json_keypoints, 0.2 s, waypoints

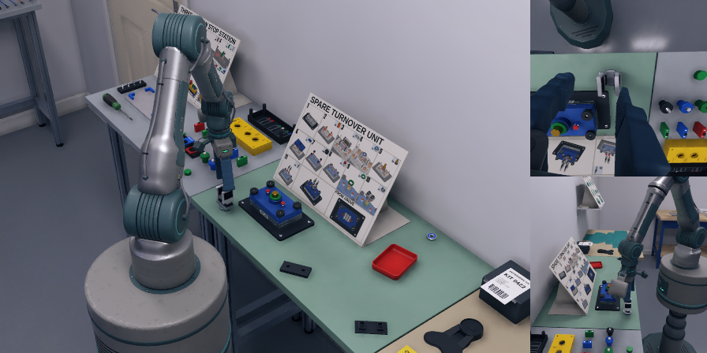R 444 223 966, 0 0 -100, 50 87 0, 66. Base. Camera -745 -1081 2218, 59 56 -58, 68 -74 -2
{"arm": {"points": [444.4, 222.9, 1085.6, 422.8, 185.8, 965.6, 465.6, 260.2, 965.6]}, "base": [0.0, 0.0, 0.000]}

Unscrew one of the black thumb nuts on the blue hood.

{"arm": {"points": [457.9, 203.5, 1088.1, 421.4, 178.7, 968.6, 492.0, 227.4, 967.7]}, "base": [0.0, -0.1, 0.000]}
